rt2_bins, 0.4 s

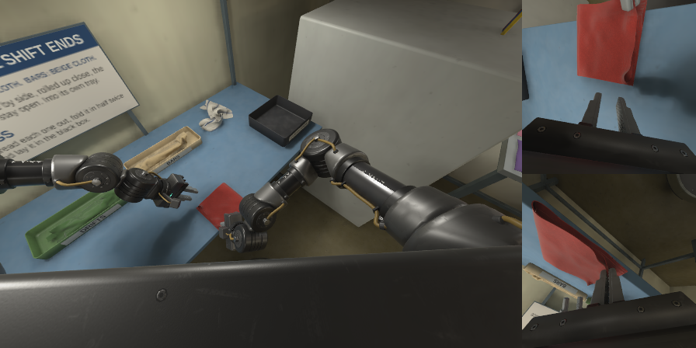R 314 125 21, 40 51 -76, -87 -4 -48, 3. L 425 247 71, 28 -38 -88, -53 70 -47, 28. Base. Head -3 57. Camera 120 -3 672, 54 -3 -84, -5 -100 0

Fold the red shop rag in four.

0 126 126 128 129 128 130 242 128 128 128 128 128 128 191 128 128 128 128 128
